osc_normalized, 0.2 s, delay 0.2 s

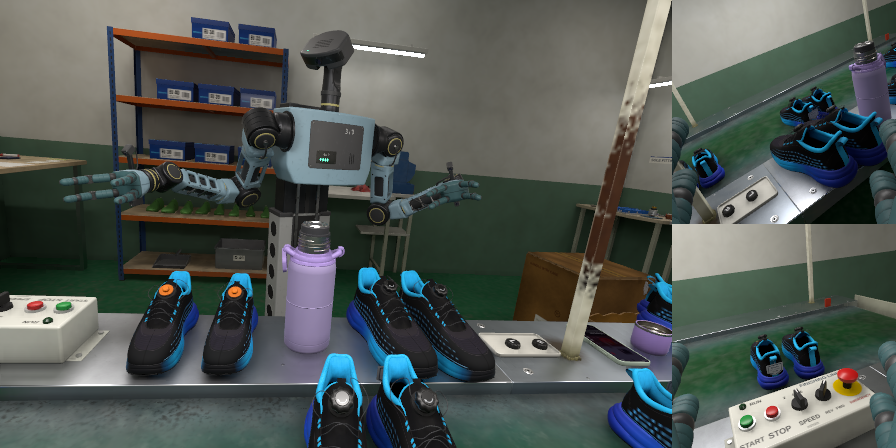R 187 -643 260, 70 -71 -7, -72 -69 -9, 112, tips 19 -66 131, 19 66 131, -19 66 131, -19 -66 131. L 404 230 286, 62 -78 -6, -75 -58 -33, 112, tips 19 66 131, 19 -66 131, -19 -66 131, -19 66 131. Base. Camera 1091 -609 399, -82 53 -21, 52 85 9

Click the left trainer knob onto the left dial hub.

[0.016, 0.007, 0.001, 0.000, 0.000, 0.000, -1.00, 0.000, 0.000, 0.000, 0.000, 0.000, 0.000, 0.000, 0.000, 0.000, 0.000, 0.000, 0.000, 0.017, 0.007, -0.008, 0.000, 0.000, 0.000, -1.00, 0.000, 0.000, 0.000, 0.000, 0.000, 0.000, 0.000, 0.000, 0.000, 0.000, 0.000, 0.000, 0.219, 0.139, 0.000]
